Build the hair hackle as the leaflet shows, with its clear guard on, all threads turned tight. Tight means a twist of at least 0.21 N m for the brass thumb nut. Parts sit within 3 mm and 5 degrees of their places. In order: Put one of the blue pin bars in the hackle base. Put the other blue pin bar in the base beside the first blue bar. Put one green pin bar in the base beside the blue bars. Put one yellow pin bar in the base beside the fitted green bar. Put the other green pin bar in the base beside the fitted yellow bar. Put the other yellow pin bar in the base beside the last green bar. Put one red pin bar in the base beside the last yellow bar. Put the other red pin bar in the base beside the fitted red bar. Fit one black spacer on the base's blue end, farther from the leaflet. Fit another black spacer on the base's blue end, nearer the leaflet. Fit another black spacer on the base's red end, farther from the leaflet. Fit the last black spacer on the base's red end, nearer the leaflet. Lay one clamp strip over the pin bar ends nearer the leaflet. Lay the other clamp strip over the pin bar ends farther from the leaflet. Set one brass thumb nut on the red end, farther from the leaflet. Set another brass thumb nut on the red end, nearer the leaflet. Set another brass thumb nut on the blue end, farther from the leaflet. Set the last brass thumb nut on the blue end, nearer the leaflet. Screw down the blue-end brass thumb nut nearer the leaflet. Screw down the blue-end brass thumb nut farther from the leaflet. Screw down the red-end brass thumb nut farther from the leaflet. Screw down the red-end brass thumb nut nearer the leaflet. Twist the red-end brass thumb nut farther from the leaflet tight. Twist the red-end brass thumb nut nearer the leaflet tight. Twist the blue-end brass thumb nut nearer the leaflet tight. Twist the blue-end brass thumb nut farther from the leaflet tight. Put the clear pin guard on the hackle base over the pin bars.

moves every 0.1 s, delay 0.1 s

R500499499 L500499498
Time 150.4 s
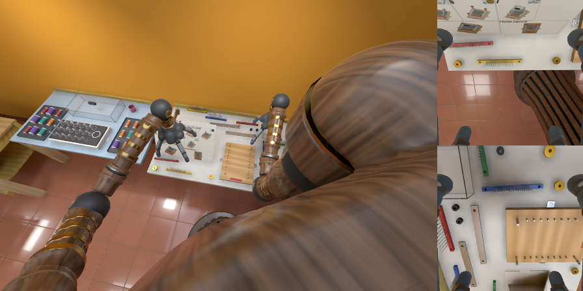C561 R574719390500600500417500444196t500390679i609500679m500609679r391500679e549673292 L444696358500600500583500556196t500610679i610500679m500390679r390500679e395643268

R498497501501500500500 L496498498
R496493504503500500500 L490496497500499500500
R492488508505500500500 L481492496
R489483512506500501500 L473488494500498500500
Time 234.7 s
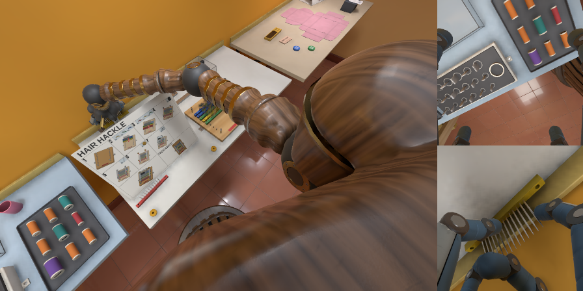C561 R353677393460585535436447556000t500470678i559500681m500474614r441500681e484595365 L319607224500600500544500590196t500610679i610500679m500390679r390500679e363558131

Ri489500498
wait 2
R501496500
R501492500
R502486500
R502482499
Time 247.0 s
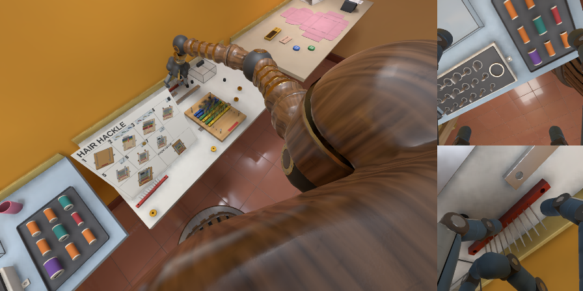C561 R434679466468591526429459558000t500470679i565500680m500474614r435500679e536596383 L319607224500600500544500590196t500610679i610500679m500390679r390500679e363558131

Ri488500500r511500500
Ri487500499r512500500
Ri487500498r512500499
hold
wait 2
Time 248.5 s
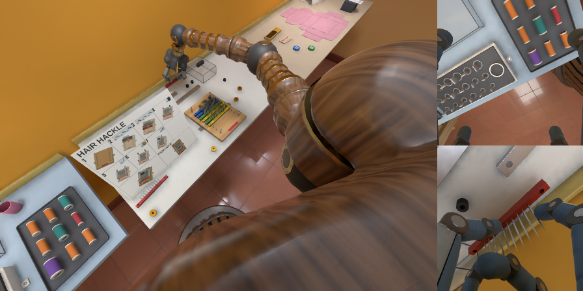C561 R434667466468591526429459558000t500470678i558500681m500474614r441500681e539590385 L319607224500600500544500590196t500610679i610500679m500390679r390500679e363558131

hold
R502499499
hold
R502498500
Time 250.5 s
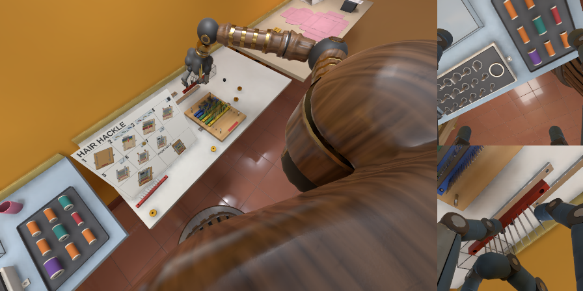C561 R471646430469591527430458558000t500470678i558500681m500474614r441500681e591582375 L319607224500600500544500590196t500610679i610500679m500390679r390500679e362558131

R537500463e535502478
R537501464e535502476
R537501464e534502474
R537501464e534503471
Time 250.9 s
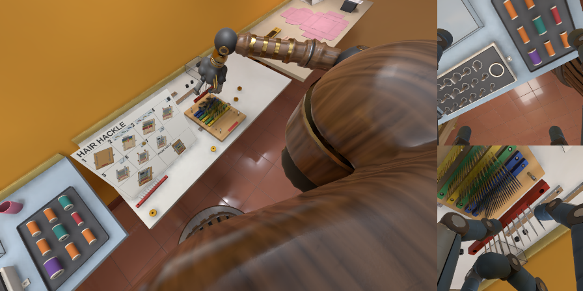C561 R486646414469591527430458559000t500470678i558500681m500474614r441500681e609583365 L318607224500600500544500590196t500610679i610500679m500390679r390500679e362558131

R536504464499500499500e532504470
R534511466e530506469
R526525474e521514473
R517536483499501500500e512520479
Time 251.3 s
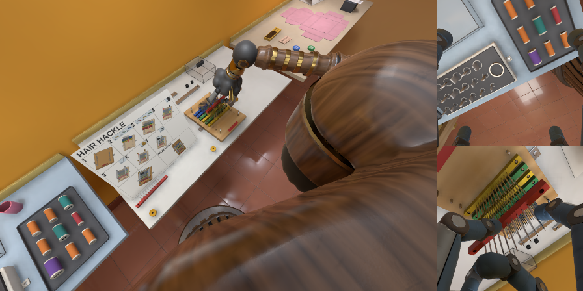C561 R502648398469591527430459559000t500470678i558500681m500474614r441500681e624585351 L318607224500600500544500590196t500610679i610500679m500390679r390500679e362558132

R508538492
R503533497499500500500
R501524499
R501514499
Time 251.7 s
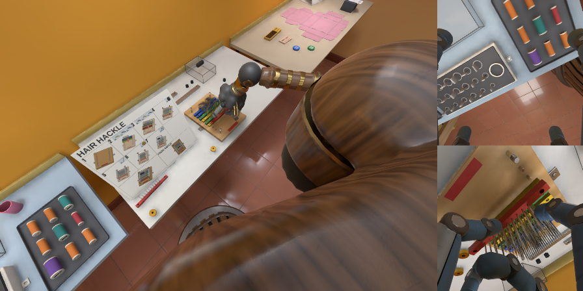C561 R506664394469591527431459560000t500470678i558500681m500474614r441500681e627595343 L318607224500600500544500590196t500610679i610500679m500390679r390500679e362558132

R501505499
hold
hold
hold
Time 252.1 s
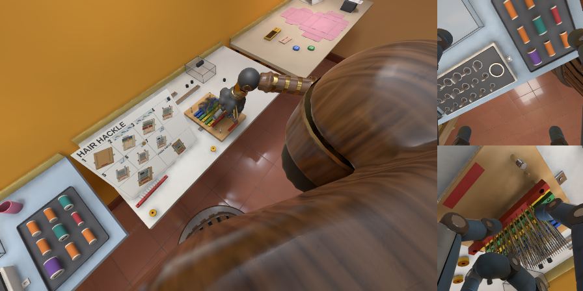C561 R506668394469591526431460560000t500470678i558500681m500474614r441500681e627597343 L318607224500600500544500590196t500610679i610500679m500390679r390500679e362558132

R500502500500500499500
R499505500499500499500
R499506500
R500507500
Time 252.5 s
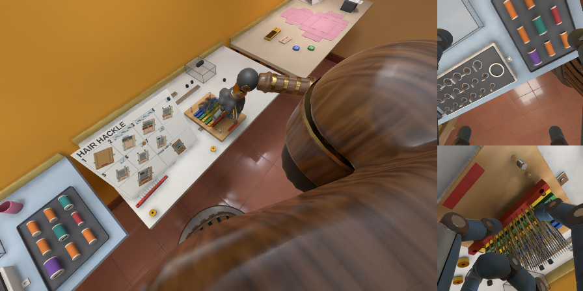C561 R506669394470592526430461560000t500470678i558500681m500474614r441500681e626597344 L318607224500600500544500590196t500610679i610500679m500390679r390500679e362558132

R501507499
R502506499
R501504499
hold
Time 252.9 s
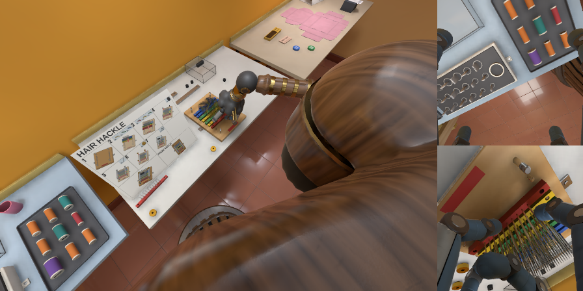C561 R506673394470592525430461560000t500470678i558500681m500474614r441500681e625599343 L318607224500600500544500590196t500610679i610500679m500390679r390500679e362558132

hold
hold
Ri514500500r486500500
Ri515500501r485500501
Ri516500501r484500501
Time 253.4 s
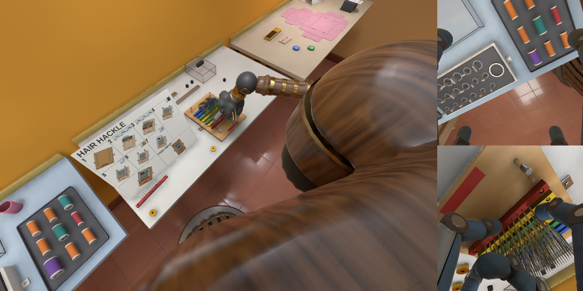C561 R506673394470592526430461560000t500470678i562500681m500474614r437500681e625600343 L318607224500600500544500590196t500610679i610500679m500390679r390500679e362558132

Ri508500499r492500499
Ri500500498r500500498
hold
Ri497500499r504500499
Ri498500499r503500499
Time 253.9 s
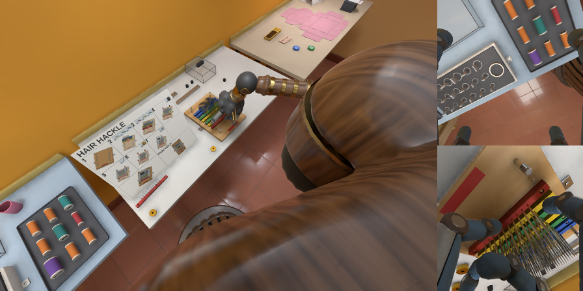C561 R506673394470592525430461560000t500470679i571500680m500474614r429500680e625600343 L318607224500600500544500590196t500610679i610500679m500390679r390500679e362558132

Rr502500499
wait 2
R501493499
R500484498
R497475495500500499500e499484510
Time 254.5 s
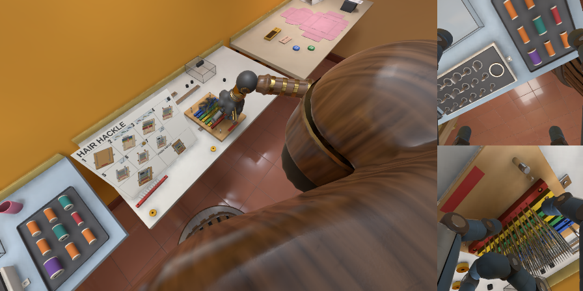C561 R506671394470592526430461560000t500470679i570500679m500474614r430500679e625599343 L318607224500600500544500590196t500610679i610500679m500390679r390500679e362558132

R491470489499500499500
R481479476498500498500
R471492465497499497500
R467499460497499496500e466506531
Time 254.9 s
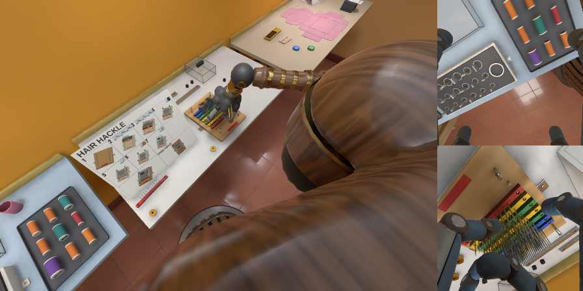C561 R499661386473593524429464561000t500470679i570500679m500474614r430500679e622594349 L318607224500600500544500590196t500610679i610500679m500390679r390500679e362558132

R466500459497499496500e461507532
R467500459497499497500e457508530
R467499459497500497500
R468499459496500496500
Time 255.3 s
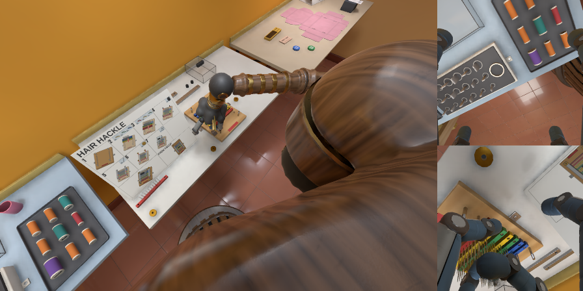C561 R484661368478596519427471561000t500470679i570500679m500474614r430500679e606597362 L318608224500600500544500590196t500610679i610500679m500390679r390500679e362558132

R468500459496499496500
R467500459497499497500
R467499459497499497500e439510519
R468499459497499496500e436509516
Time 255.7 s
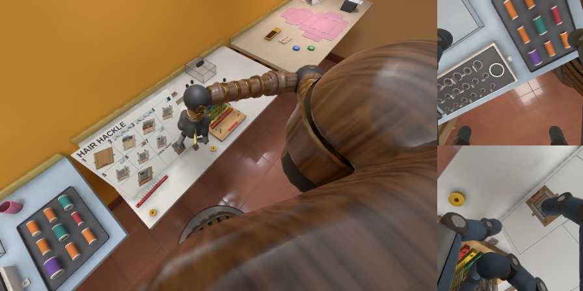C561 R469661349483598514425478562000t500470679i570500679m500474614r430500679e582604373 L318608224500600500544500590196t500610679i610500679m500390679r390500679e362558132

R468500460497499496500e436511510
R467500460496499497500e436507507
R468499459496499497500e435490510
R468499459497500497500e435489506
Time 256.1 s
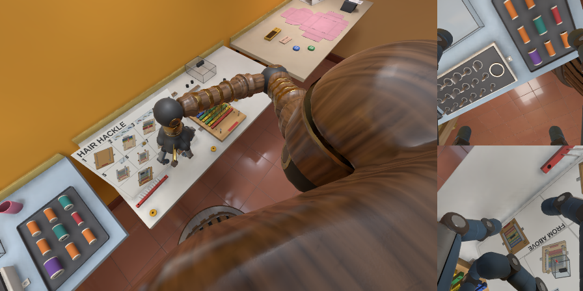C561 R455661331489599509423486562000t500470679i570500679m500474614r430500679e553607379 L319607224500600500544500590196t500610679i610500679m500390679r390500679e362558132

R468499459497500497500e437496498
R468500459496499497500e438487497
R468500460496499497500e439486493
R468501461497499497500e443498485
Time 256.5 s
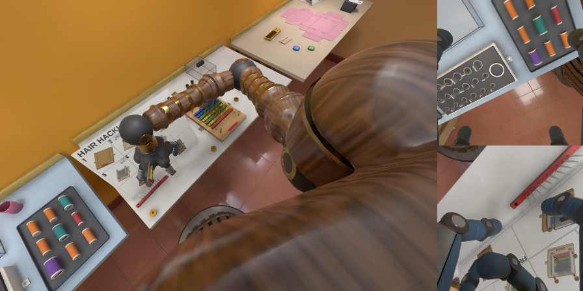C561 R440661313495600505422493562000t500470679i570500679m500474614r430500679e524602379 L319608224500600500544500590196t500610679i610500679m500390679r390500679e363558132

R469504461497499498500e450507480
R476511468497499498500e463510481
R483517477e476512485
R491517488499500500500e489510491
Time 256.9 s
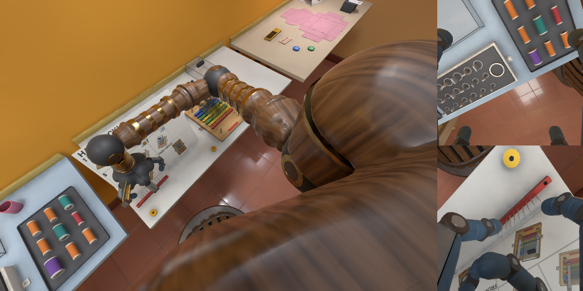C561 R428665297501600501421500562000t500470679i570500679m500474614r430500679e501603372 L319608224500600500544500590196t500610679i610500679m500390679r390500679e363558132

R498513495e498507496
R501507499499500501500
hold
hold
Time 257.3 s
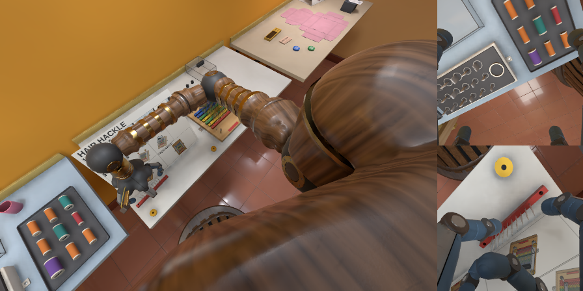C561 R426670295500600500422500562000t500470679i570500679m500474614r430500679e498606369 L319608224500600500544500590196t500610679i610500679m500390679r390500679e363558132

hold
R501504501
R501509501
R502514500
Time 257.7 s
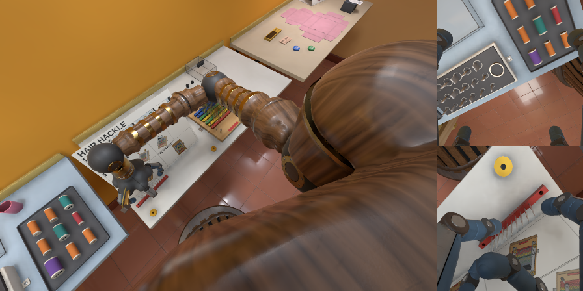C561 R426672295500600500421500562000t500470679i570500679m500474614r430500679e499607369 L319608224500600500544500590196t500610679i610500679m500390679r390500679e363558132

R502516500
R502513500
R501508500
hold
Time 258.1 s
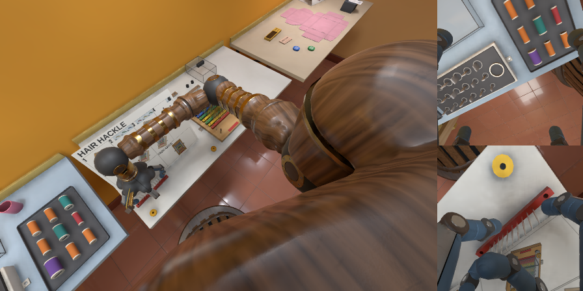C561 R426678295500600500422500562000t500470679i570500679m500474614r430500679e500610368 L319608224500600500544500590196t500610679i610500679m500390679r390500679e363558132

hold
hold
R502500499
hold
hold
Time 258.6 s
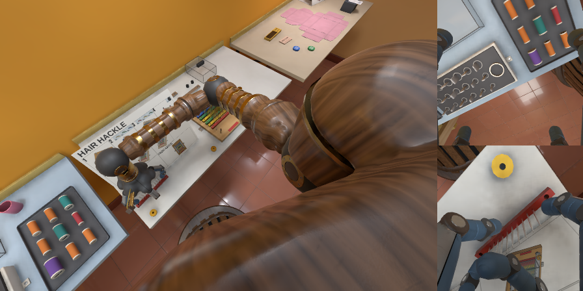C561 R426679295500600500421500562000t500470679i570500679m500474614r430500679e501611368 L319608224500600500544500590196t500610679i610500679m500390679r390500679e363558132

hold
Ri489500501r511500501
hold
Ri488500500r512500500
Ri488500500r512500500
Ri488500499r512500499
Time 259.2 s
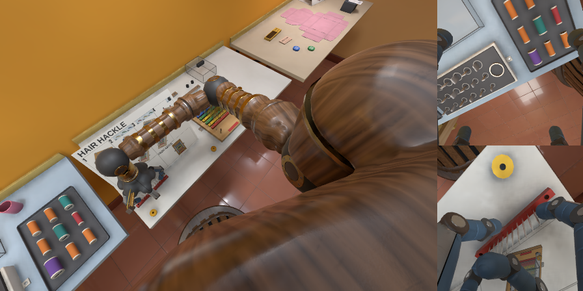C561 R426679295500600500421500562000t500470679i560500680m500474614r440500680e501611368 L319608224500600500544500590196t500610679i610500679m500390679r390500679e363558132

Ri488500499r512500499
hold
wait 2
R502496500
R502491500
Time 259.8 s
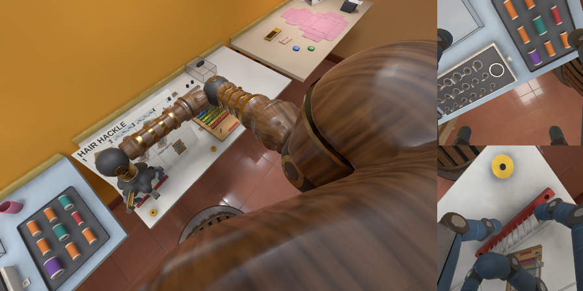C561 R426678295500600500421500562000t500470678i559500681m500474614r441500681e501611368 L319608224500600500544500590196t500610679i610500679m500390679r390500679e363558132

R501486500e495491502
R501483500
R501480500
R501479499
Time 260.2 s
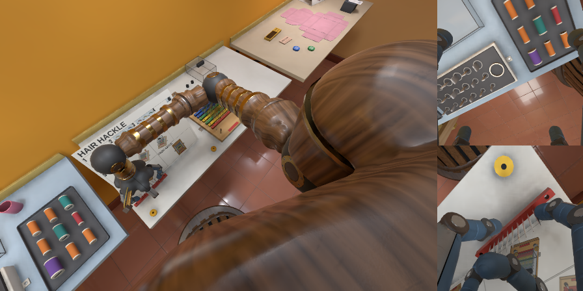C561 R426672295500600500421500562000t500470678i559500681m500474614r441500681e500608369 L319608224500600500544500590196t500610679i610500679m500390679r390500679e363558132

R501483499
R502489500
hold
R501498500
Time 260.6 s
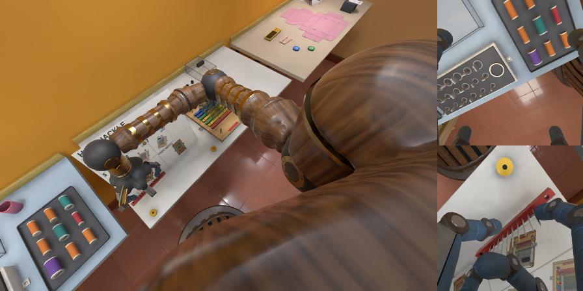C561 R426666295500600500421500562000t500470678i559500681m500474614r441500681e498605369 L319608224500600500544500590196t500610679i610500679m500390679r390500679e363558132

hold
hold
R504494502
R507489506
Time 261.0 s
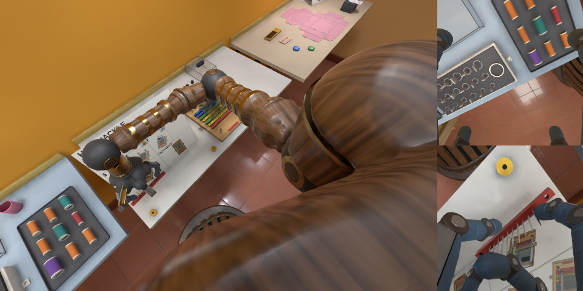C561 R426666295500600500421500562000t500470678i559500681m500474614r441500681e498605369 L319608224500600500544500590196t500610679i610500679m500390679r390500679e363558132

R515489514e515492511
R524491522e527492515
R531494530e539495517
R535497534500501500500e547496517
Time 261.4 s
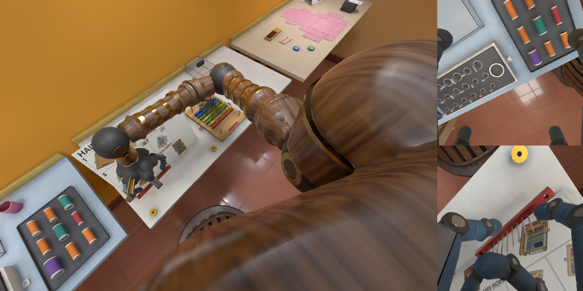C561 R434661303500600500421500562000t500470678i559500681m500474614r441500681e506602374 L319608224500600500544500590196t500610679i610500679m500390679r390500679e363558132

R536499535e551496515
R536500535e552495512
R536500536e552494509
R537499536500501499500e553494506
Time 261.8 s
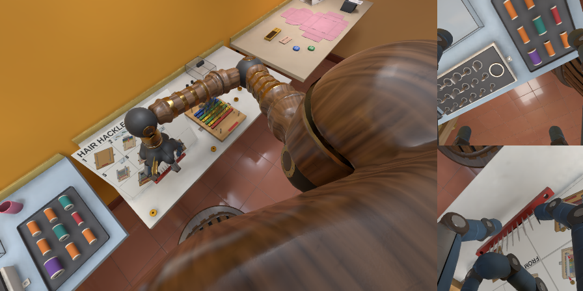C561 R449661318499600500422500563000t500470678i559500681m500474614r441500681e530601381 L319608224500600500544500590196t500610679i610500679m500390679r390500679e363558132

R536499536e553491504
R535499537e552489501
R535499537e552489498
R535500538500501499500e550489495
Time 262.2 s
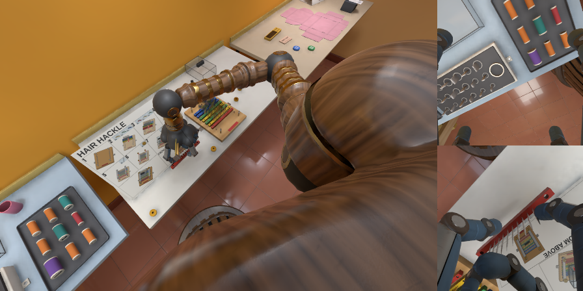C561 R465661335499600499422500563000t500470678i559500681m500474614r441500681e555597382 L319607224500600500544500590196t500610679i610500679m500390679r390500679e362558132

R534500538e548488493
R534499538
R534499539
R533499539
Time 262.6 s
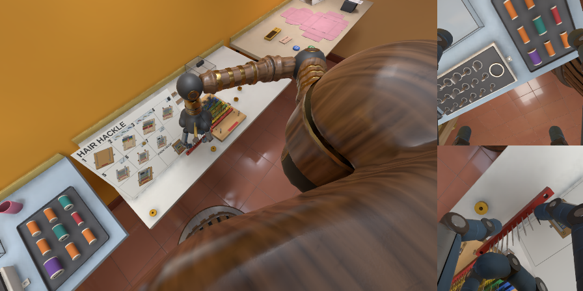C561 R480661352500600499423501564000t500470678i559500681m500474614r441500681e578592379 L319607224500600500544500590196t500610679i610500679m500390679r390500679e362558132

R532499539500501499500
R532499539e533486488
R532499539501501500500
R532500540501501500500
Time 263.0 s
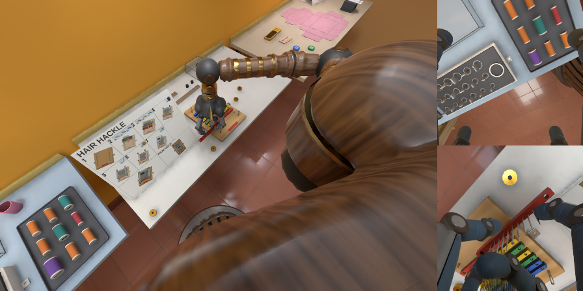C561 R493661370500600498423501564000t500470678i559500681m500474614r441500681e596587372 L318607224500600500544500590196t500610679i610500679m500390679r390500679e362558131

R532500539
R530502537e520491489
R524508529
R517513520
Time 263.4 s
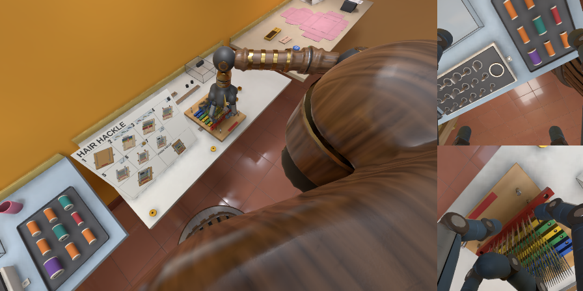C561 R506662387500600498424501565000t500470678i559500681m500474614r441500681e607584366 L318607224500600500544500590196t500610679i610500679m500390679r390500679e362558132

R509513510
R503511502
R500506499
R500501499500501500500
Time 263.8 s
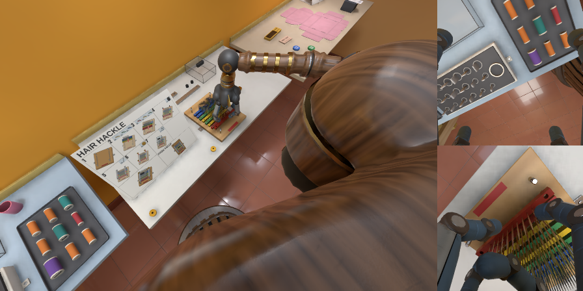C561 R510668391501600499424501565000t500470678i559500681m500474614r441500681e609586364 L318607224500600500544500590196t500610679i610500679m500390679r390500679e362558131

hold
hold
R501501499501500500500
R502503499502500500500
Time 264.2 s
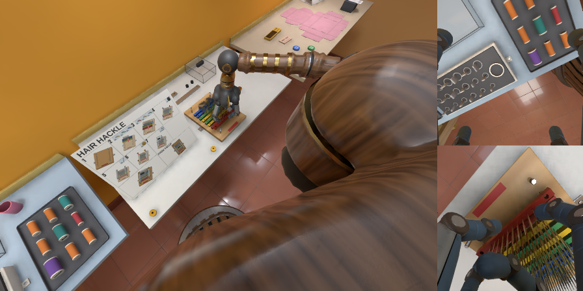C561 R510668391501600499424501566000t500470678i559500681m500474614r441500681e609586364 L318607224500600500544500590196t500610679i610500679m500390679r390500679e362558132

R502505499
R501506499
R501506500
R501506500
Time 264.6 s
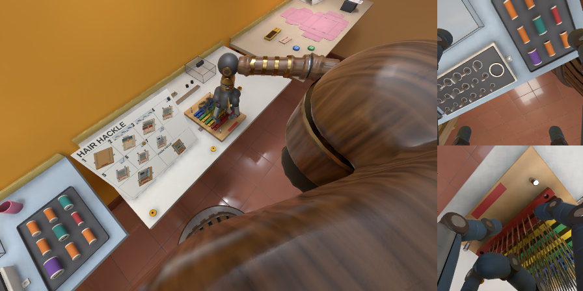C561 R510671391501600500424500566000t500470678i559500681m500474614r441500681e609588363 L318607224500600500544500590196t500610679i610500679m500390679r390500679e362558132

hold
hold
hold
Ri514500500r486500500
Ri515500501r485500501
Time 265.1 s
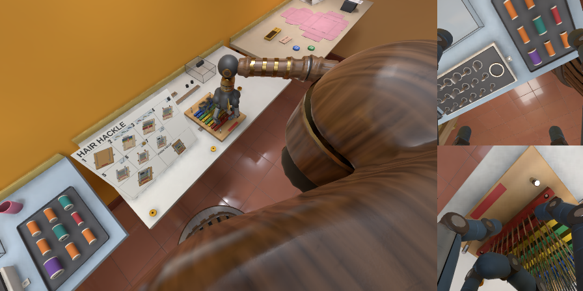C561 R510672391501600500424500566000t500470678i559500681m500474614r441500681e609589363 L318607224500600500544500590196t500610679i610500679m500390679r390500679e362558132

Ri516500501r484500501
Ri508500499r492500499
Ri499500498r500500498
Ri497500498
